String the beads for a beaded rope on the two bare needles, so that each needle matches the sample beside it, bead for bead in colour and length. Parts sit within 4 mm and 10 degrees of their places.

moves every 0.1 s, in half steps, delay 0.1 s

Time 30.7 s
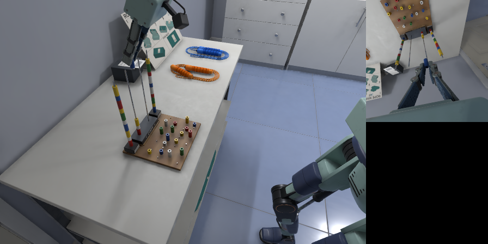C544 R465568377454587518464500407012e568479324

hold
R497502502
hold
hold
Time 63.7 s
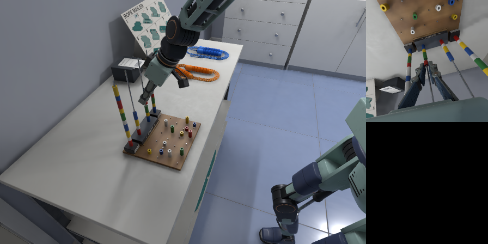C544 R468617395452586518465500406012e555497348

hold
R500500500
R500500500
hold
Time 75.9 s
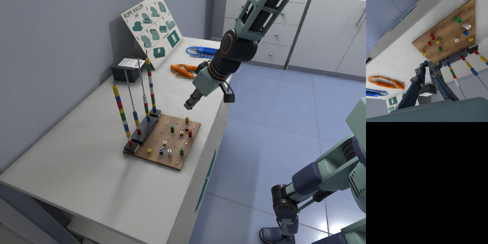C544 R506616393461587532437500422012e572480349

R449412499500484500500
R450406500500482500500
R451404502500480500500
R452408504502480499500
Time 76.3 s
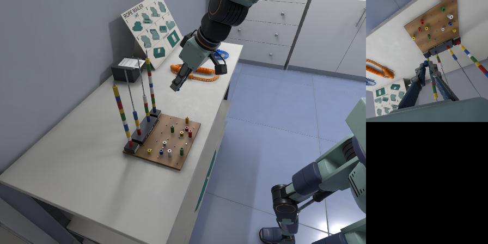C544 R495595392457587525449500414012e572476330

R452408504502482499500
R451408502501484502500
R449422503501486502500
R444436506500488500500
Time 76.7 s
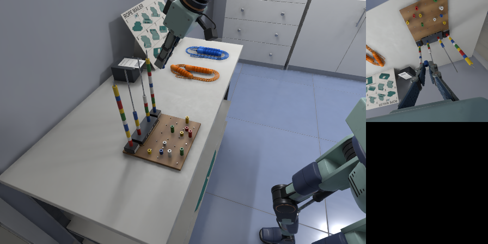C544 R484575393454587520460500408012e574474327

R439462509500492500500
R435482511501494502500
R449502510
R465508508
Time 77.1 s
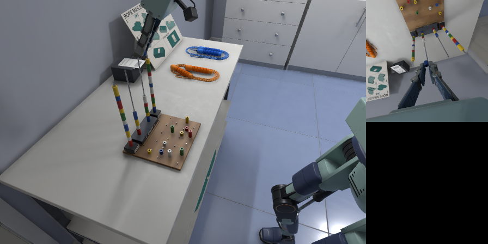C544 R472570394454587518464501407012e569478328

R484506504
R494500501
hold
hold
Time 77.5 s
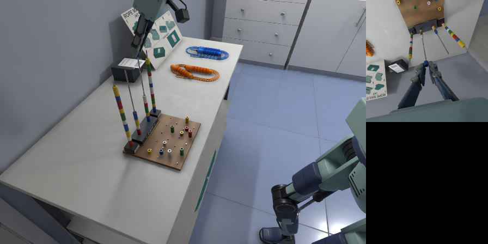C544 R469571395453587518464501407012e565481330

R499506498
R499512498
R500516500
R500518500
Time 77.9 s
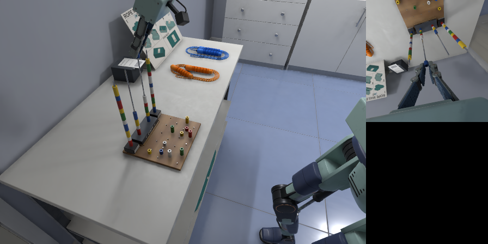C544 R469573395453586518464501407012e565481330

R500528500
R501542502
R501564502e480520509
R498580501e475528512
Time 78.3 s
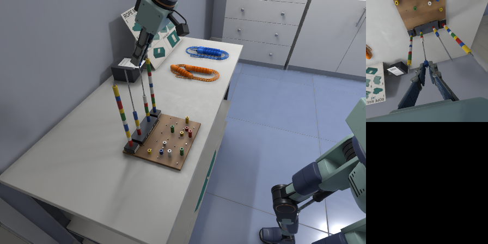C544 R469583395453587518464501407012e562484331

R500588500
R502586499
R502574499
R500558500
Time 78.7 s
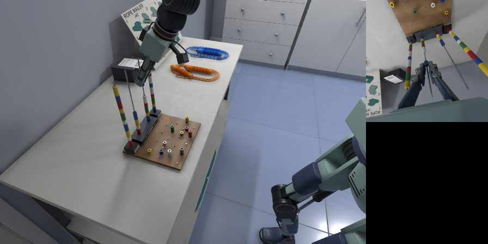C544 R468601395453586518464501407012e557491336

R500540500
R500524500498500501511
hold
R500502500
